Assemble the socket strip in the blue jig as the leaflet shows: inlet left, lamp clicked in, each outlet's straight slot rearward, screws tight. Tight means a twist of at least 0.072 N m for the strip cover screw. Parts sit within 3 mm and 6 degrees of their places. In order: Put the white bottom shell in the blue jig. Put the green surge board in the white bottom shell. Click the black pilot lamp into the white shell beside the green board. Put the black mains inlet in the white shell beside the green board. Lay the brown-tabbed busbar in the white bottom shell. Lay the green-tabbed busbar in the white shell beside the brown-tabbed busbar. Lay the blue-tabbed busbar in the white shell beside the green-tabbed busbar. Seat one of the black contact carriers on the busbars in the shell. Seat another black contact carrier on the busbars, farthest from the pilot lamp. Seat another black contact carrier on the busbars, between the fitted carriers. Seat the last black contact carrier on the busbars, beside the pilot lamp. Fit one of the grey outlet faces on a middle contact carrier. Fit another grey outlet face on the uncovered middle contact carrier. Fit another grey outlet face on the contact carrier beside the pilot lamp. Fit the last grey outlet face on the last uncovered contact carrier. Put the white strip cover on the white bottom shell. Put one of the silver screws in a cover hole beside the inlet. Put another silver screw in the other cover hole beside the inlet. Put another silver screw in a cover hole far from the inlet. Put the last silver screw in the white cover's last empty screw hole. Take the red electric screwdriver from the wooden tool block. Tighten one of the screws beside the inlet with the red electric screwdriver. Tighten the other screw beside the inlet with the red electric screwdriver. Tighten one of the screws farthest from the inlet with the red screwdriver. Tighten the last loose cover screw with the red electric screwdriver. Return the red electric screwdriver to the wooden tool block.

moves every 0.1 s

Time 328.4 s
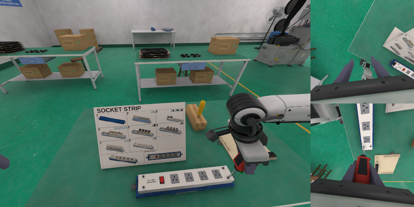C538 R582602298542591494514500599042e624525284 L402571276500600500571500571067e368532215

R500501499500501501500
R500499499500500501500
R500499500500497501500
R499498500500494501500
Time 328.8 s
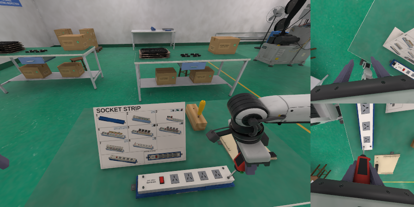C538 R581602298542591496512500599042e625525283 L402571276500600500571500571067e368532215

R499497500499493500500
R499496501499493500500
R499493500
R500490500e501495498
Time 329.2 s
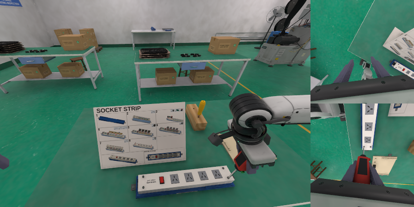C538 R581601298542591499503500600042e625525283 L402571276500600500571500571067e368532215

R500489500e502493497
R500491500
R500495500
hold
